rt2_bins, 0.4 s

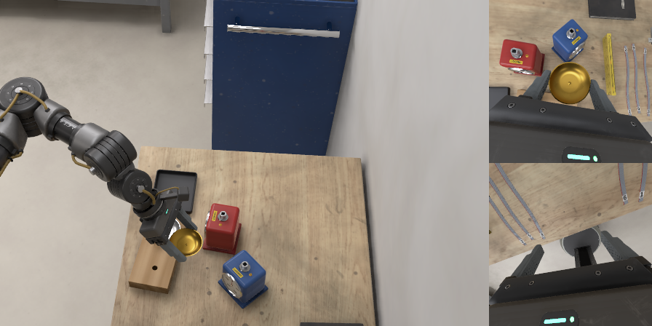R 456 33 169, 0 0 -100, 0 -100 0, 110. L 495 522 167, 57 -4 -82, -6 -100 0, 73. Camera 727 -286 1508, -9 62 -78, 98 19 4

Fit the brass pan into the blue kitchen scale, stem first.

0 128 128 128 128 128 128 0 201 132 134 128 127 120 107
